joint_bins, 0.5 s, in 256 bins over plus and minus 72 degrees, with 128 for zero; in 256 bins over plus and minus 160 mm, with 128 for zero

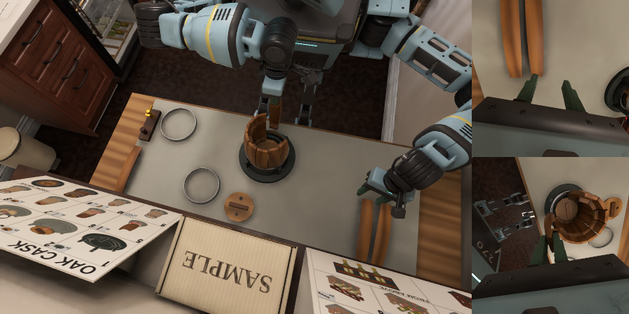R joints 150 14 -89 102 -57 93 0, 376 2 296, -1 -1 -100, 100 -1 -1, 13. L joints 117 60 -84 97 -87 84 25, 546 334 121, 12 -15 -98, -22 -97 12, 48. Torso joints 389. Base. Camera 790 72 929, -31 -19 -93, -27 96 -11

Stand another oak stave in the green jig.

128 128 128 128 128 128 127 0 128 115 122 108 123 140 141 112 128 128 128 128
